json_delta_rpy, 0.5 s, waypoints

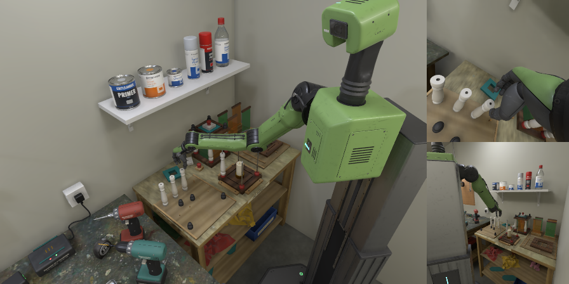R 550 -473 194, 0 0 -100, 58 -82 0, 41, tips 14 19 124, 24 75 126, 6 75 125, -10 40 66. Base. Camera 454 572 1067, -6 -81 -58, -99 11 -5

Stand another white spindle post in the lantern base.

{"arm": {"position": {"x": -0.4, "y": -1.3, "z": -38.9}, "rotation": {"roll": -0.4, "pitch": 0.1, "yaw": 4.7}, "thumb": {"thumb_x": 0.1, "thumb_y": -0.2, "thumb_z": 0.0}, "middle": {"middle_x": 0.0, "middle_y": -0.4, "middle_z": 0.0}, "ring": {"ring_x": 0.0, "ring_y": 0.0, "ring_z": 0.1}}}
